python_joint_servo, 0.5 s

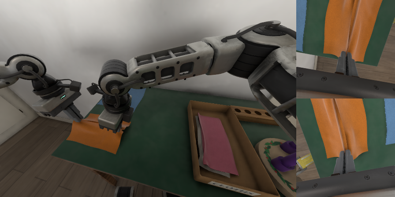R joints 103 2 -97 104 -84 70 25, 322 108 796, 5 19 -98, 97 -24 0, 3. L joints 96 73 -93 118 -78 86 -59, 363 273 795, -5 -18 -98, -97 24 0, 3. Torso joints 226. Base. Head 0 41. Camera 124 0 1107, 75 0 -66, 0 -100 0
right.servo_j([1.798, 0.042, -1.697, 1.817, -1.461, 1.226, 0.434])
right.gripper.move(0.003)
left.servo_j([1.674, 1.274, -1.616, 2.061, -1.355, 1.507, -1.027])
left.gripper.move(0.003)
torso.move(0.226)
base.move(0.000, 0.000, 0.000)
head.move(0.001, 0.721)

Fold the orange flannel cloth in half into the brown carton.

right.servo_j([1.873, 0.083, -1.599, 1.802, -1.343, 1.326, 0.385])
left.servo_j([1.795, 1.226, -1.577, 2.031, -1.252, 1.619, -0.981])
left.gripper.move(0.002)
torso.move(0.227)
head.move(-0.002, 0.720)
